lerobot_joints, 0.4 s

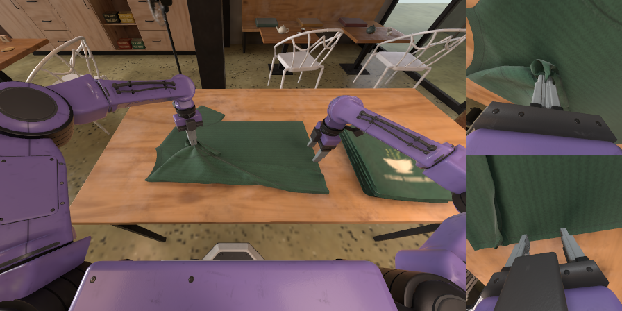R joints 94 66 84 101 -55 -106 -22, 507 -332 35, 0 0 -100, 100 0 0, 65. L joints 119 21 43 76 -17 -92 -91, 549 167 51, -21 -1 -98, 46 -88 -9, 3. Torso joints 636. Base. Head 0 54. Camera 123 0 542, 58 0 -81, 0 -100 0
{"right_j1.pos": 94.1, "right_j2.pos": 65.9, "right_j3.pos": 83.8, "right_j4.pos": 100.8, "right_j5.pos": -55.3, "right_j6.pos": -105.7, "right_j7.pos": -21.9, "right_grip.pos": 69, "left_j1.pos": 119.2, "left_j2.pos": 21.2, "left_j3.pos": 43.4, "left_j4.pos": 76.1, "left_j5.pos": -17.3, "left_j6.pos": -91.9, "left_j7.pos": -91.4, "left_grip.pos": 3, "t1.pos": 636.1, "forward.pos": 0.0, "left.pos": 0.0, "turn_left.pos": 0.0, "pan.pos": 0.0, "tilt.pos": 54.4}

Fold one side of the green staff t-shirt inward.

{"right_j1.pos": 94.2, "right_j2.pos": 65.9, "right_j3.pos": 83.8, "right_j4.pos": 100.9, "right_j5.pos": -55.3, "right_j6.pos": -105.7, "right_j7.pos": -21.9, "right_grip.pos": 69, "left_j1.pos": 115.4, "left_j2.pos": 18.6, "left_j3.pos": 43.5, "left_j4.pos": 69.6, "left_j5.pos": -14.2, "left_j6.pos": -95.6, "left_j7.pos": -92.5, "left_grip.pos": 0, "t1.pos": 636.2, "forward.pos": 0.1, "left.pos": 0.0, "turn_left.pos": 0.0, "pan.pos": -0.1, "tilt.pos": 54.3}
